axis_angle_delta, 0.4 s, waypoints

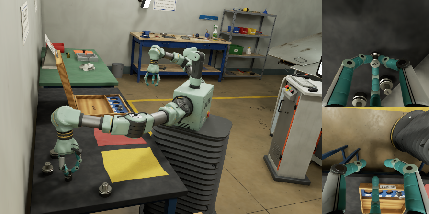R 419 -332 152, 0 0 -100, -25 97 0, 50, tips 0 -33 147, 28 16 146, -29 17 147. L 333 735 46, -10 3 -99, -21 98 5, 17, tips 0 16 146, 14 -8 146, -15 -8 145. Base. Camera -331 1560 761, 31 -88 -36, -92 -37 10

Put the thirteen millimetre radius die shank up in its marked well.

right position: 0.0 0.0 0.0; gripper: 5.0; thumb: 0.0 0.0 0.0; index: 0.0 0.0 0.1; middle: 0.0 0.0 0.0
left position: 0.1 -0.2 1.7; rotation: 0.45 -0.02 -0.89 0.5; gripper: 0.2; thumb: 0.0 -2.0 -1.2; index: -2.6 1.5 -1.8; middle: 2.6 1.4 -1.7
base: 0.0 0.0 -0.1
